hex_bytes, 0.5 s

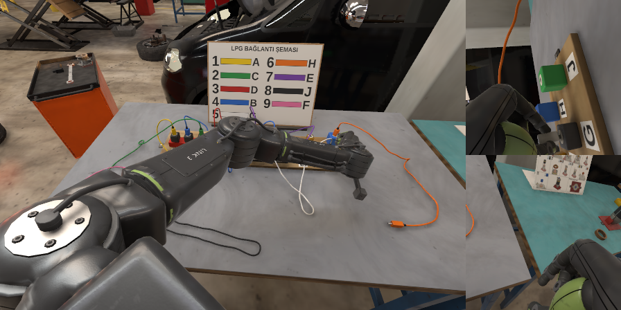R 602 338 39, -11 98 13, 76 0 66, 12, tips 15 28 124, 15 66 125, 6 44 74, -10 40 66, -21 39 60. L 332 499 522, -29 63 72, -90 7 -42, 1, tips 14 -35 124, 16 -58 125, 7 -45 63, -10 -43 56, -22 -42 51. Base. Head 39 45. Camera 1375, 0 71 70, 100 0 0

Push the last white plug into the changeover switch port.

800800800800800800E1380080080080080080080080080080080080080080080080380280F800800800FFF800800800800800800800800800800800800800800800800800800800800
